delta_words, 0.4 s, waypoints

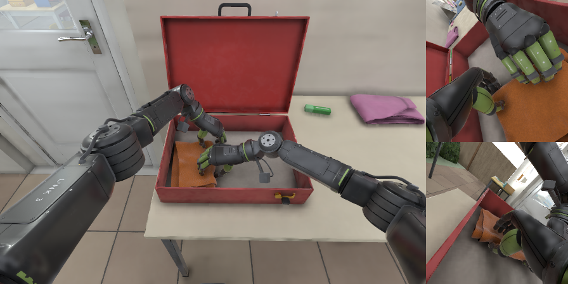R -11 575 376, -41 91 2, -91 -41 3, 32, tips 15 23 124, 21 70 125, 4 70 125, -12 70 122, -28 71 109. L -10 575 496, -9 100 0, -100 -9 4, 31, tips 15 -24 124, 21 -70 125, 4 -70 125, -13 -70 122, -28 -72 109. Base. Head 0 48. Camera 612, 0 74 67, 100 0 0

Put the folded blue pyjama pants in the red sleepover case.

R right 0 close 1t500500500i500499501m500499500r500499500l500500500 L right 1 near 1 tipaway 0 close 12t501490498i500504499m500502500r500504500l500504500 B500500500
